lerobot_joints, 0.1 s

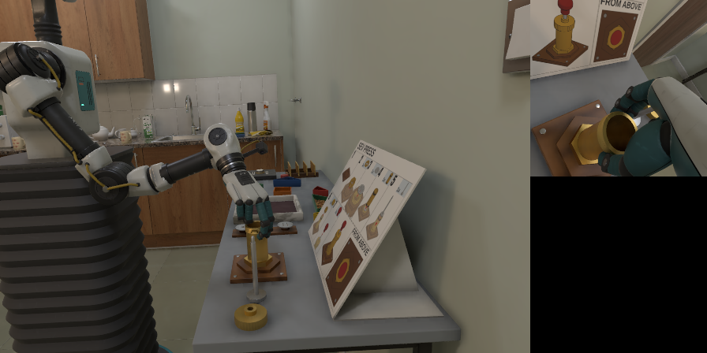R joints 27 -4 82 -33 -86 53, 547 -285 98, 1 1 -100, 56 -83 -1, 41, tips 16 18 124, 24 74 125, 6 74 125, -10 42 56, -22 42 51. Torso joints 391. Base. Camera 573 -1049 383, 0 98 -21, 100 -1 -5
{"j1.pos": 26.9, "j2.pos": -3.9, "j3.pos": 82.2, "j4.pos": -33.3, "j5.pos": -86.1, "j6.pos": 53.1, "grip.pos": 43, "thumb_x.pos": 15.8, "thumb_y.pos": 17.9, "thumb_z.pos": 124.5, "index_x.pos": 23.8, "index_y.pos": 74.3, "index_z.pos": 125.5, "middle_x.pos": 6.1, "middle_y.pos": 74.2, "middle_z.pos": 125.1, "ring_x.pos": -10.0, "ring_y.pos": 42.3, "ring_z.pos": 56.0, "little_x.pos": -22.0, "little_y.pos": 41.7, "little_z.pos": 50.8, "t1.pos": 391.3, "forward.pos": 0.0, "left.pos": 0.0, "turn_left.pos": 0.0}

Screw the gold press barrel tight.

{"j1.pos": 34.5, "j2.pos": -5.5, "j3.pos": 68.4, "j4.pos": -41.3, "j5.pos": -97.2, "j6.pos": 79.4, "grip.pos": 28, "thumb_x.pos": 16.3, "thumb_y.pos": 35.7, "thumb_z.pos": 121.1, "index_x.pos": 22.6, "index_y.pos": 65.7, "index_z.pos": 124.1, "middle_x.pos": 5.5, "middle_y.pos": 66.0, "middle_z.pos": 123.0, "ring_x.pos": -10.5, "ring_y.pos": 41.8, "ring_z.pos": 56.8, "little_x.pos": -21.4, "little_y.pos": 41.7, "little_z.pos": 51.5, "t1.pos": 391.3, "forward.pos": 0.0, "left.pos": -0.1, "turn_left.pos": 0.0}
